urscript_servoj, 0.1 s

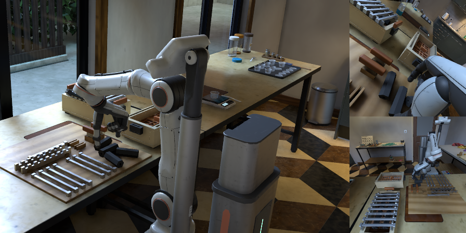R joints 9 2 107 -65 84 72, 524 -211 78, 0 -3 -100, -2 -100 3, 64, tips 21 8 177, 22 125 178, 9 62 105, -14 57 94, -31 55 84. Torso joints 237. Base. Camera -575 1061 867, 49 -79 -38, -83 -55 8
servoj([0.1586, 0.0294, 1.8665, -1.1327, 1.4634, 1.2548])
rq_move(135)
set_thumb([0.021, 0.008, 0.177])
set_index([0.022, 0.125, 0.178])
set_middle([0.009, 0.062, 0.105])
set_ring([-0.014, 0.057, 0.094])
set_little([-0.031, 0.055, 0.084])
set_torso([0.237])
set_base([0.000, 0.000, 0.0000])

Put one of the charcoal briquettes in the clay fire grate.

servoj([0.1558, 0.0283, 1.8653, -1.1280, 1.4676, 1.2507])
rq_move(134)
set_index([0.022, 0.126, 0.178])
set_middle([0.008, 0.062, 0.105])
set_ring([-0.014, 0.057, 0.093])
set_little([-0.029, 0.055, 0.084])
